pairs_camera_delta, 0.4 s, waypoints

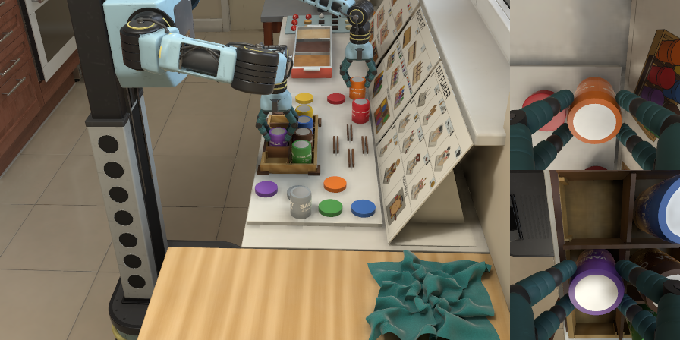R 62 -100 1710, 6 84 54, 99 1 -12, 35, tips 19 -24 131, 19 26 131, -19 27 131, -19 -25 131. L 326 -282 1976, 5 84 54, 99 1 -11, 38, tips 18 27 131, 19 -27 131, -19 -28 131, -19 28 131. Base. Camera 1673, -5 -84 -54

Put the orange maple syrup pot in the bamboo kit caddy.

R: position x=-1 y=-16 z=-12 rotation rx=-0.1 ry=-0.9 rz=-0.4 grip=+14 thumb thumb_x=+0 thumb_y=-7 thumb_z=+0 index index_x=+0 index_y=+7 index_z=+0 middle middle_x=+0 middle_y=+5 middle_z=+0 ring ring_x=+0 ring_y=-7 ring_z=+0 | L: position x=-7 y=-11 z=-13 grip=-18 thumb thumb_x=+0 thumb_y=-6 thumb_z=-1 index index_x=+0 index_y=+7 index_z=-1 middle middle_x=+0 middle_y=+7 middle_z=-1 ring ring_x=+0 ring_y=-8 ring_z=-1 | base forward=+0 left=+0 turn_left=+0.0
